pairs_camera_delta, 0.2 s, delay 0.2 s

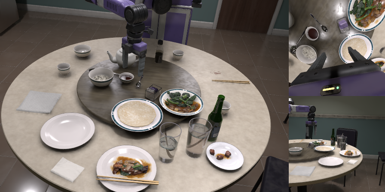R -54 -124 1263, -8 80 59, 74 45 -51, 86. Camera 822, 6 -81 -59

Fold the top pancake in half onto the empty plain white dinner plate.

position x=+16 y=+100 z=-24 rotation rx=-5.8 ry=+20.1 rz=+21.2 grip=-6
